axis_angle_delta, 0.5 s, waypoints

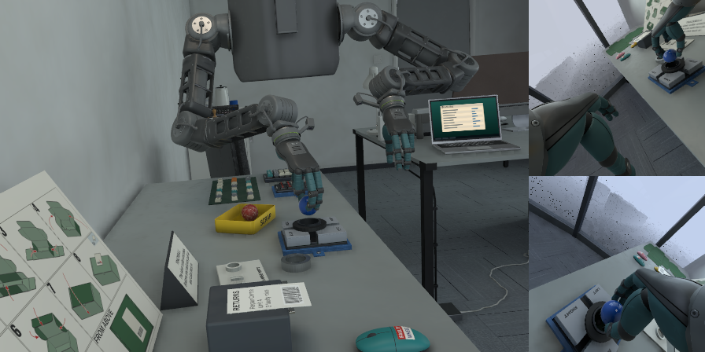R 570 -30 96, 0 -1 -100, 95 30 -1, 37, tips 15 19 124, 24 72 125, 6 71 125, -10 43 56. L 400 225 132, 1 0 -100, -100 -1 -1, 88, tips 15 5 124, 24 -98 125, 6 -99 125, -10 -40 66. Base. Camera 1637 -165 391, -98 4 -21, 6 100 -8

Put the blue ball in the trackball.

right position: 0.1 0.1 -0.2; rotation: 0.82 -0.58 -0.02 0.5; gripper: 2.2; thumb: 0.1 1.1 -0.2; index: -0.1 -0.6 -0.1; middle: 0.0 -0.6 -0.2; ring: 0.0 0.0 0.0
left position: 0.0 0.0 0.0; gripper: 8.8; thumb: 0.0 0.0 0.0; index: 0.0 -0.1 0.0; middle: 0.0 -0.1 0.0; ring: 0.0 0.0 0.0
base: 0.0 0.0 0.0
